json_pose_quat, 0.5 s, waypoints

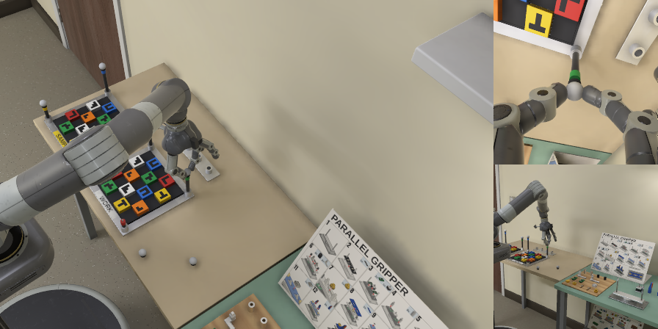R 601 -61 143, 2 -17 -99, 98 18 -1, 15, tips 0 -21 175, 30 95 176, 0 17 177, -30 95 176. Base. Camera 18 -880 1476, 43 43 -79, 75 -66 5
{"arm": {"position": [0.601, -0.061, 0.143], "rotation": [0.062, 0.638, 0.766, -0.057], "gripper": 0.015, "thumb": [0.000, -0.021, 0.175], "index": [0.030, 0.095, 0.176], "middle": [0.000, 0.017, 0.177], "ring": [-0.030, 0.095, 0.176]}, "base": [0.000, 0.000, 0.000]}

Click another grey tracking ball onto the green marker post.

{"arm": {"position": [0.601, -0.062, 0.136], "rotation": [0.062, 0.637, 0.766, -0.057], "gripper": 0.000, "thumb": [0.000, 0.001, 0.165], "index": [0.030, 0.094, 0.177], "middle": [0.000, -0.015, 0.161]}}
